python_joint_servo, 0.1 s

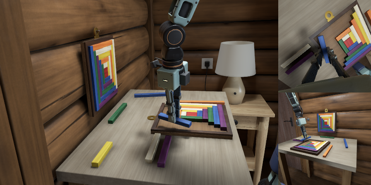R joints -20 44 -11 114 -10 25 43, 459 29 74, 0 -20 -98, -37 -91 19, 19. Torso joints 443. Base. Camera 375 802 403, 24 -92 -30, -97 -24 -5
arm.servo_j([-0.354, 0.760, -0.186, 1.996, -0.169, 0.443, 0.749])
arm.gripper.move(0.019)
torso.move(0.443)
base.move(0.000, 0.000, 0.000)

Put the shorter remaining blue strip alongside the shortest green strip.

arm.servo_j([-0.346, 0.736, -0.199, 2.074, -0.251, 0.397, 0.656])
arm.gripper.move(0.013)
